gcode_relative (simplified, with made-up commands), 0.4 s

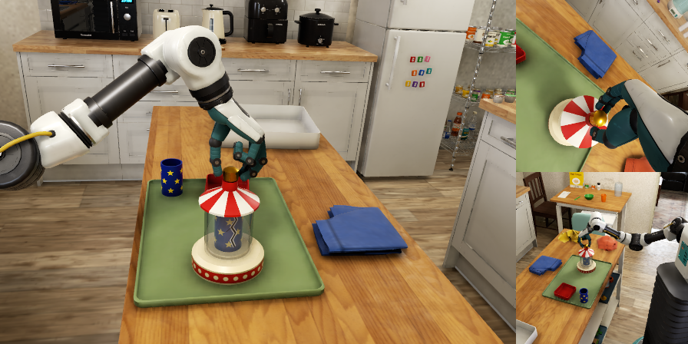R 520 -486 206, -15 7 -99, 90 -41 -17, 31, tips 15 24 124, 23 70 126, 6 70 125, -10 42 63, -22 40 57. Base. Camera 83 -1068 535, 59 69 -41, 77 -63 6

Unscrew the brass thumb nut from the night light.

G91 G1 X-0.5 Y-0.5 Z-0.4 A0.6 B0.0 C-50.2 S29.1
M100 (thumb) -0.1 2.4 0.0
M100 (index) 0.0 -3.5 -0.5
M100 (middle) -0.2 -3.0 0.1
M100 (ring) 0.1 -0.9 2.6
M100 (little) 0.0 -0.7 2.4
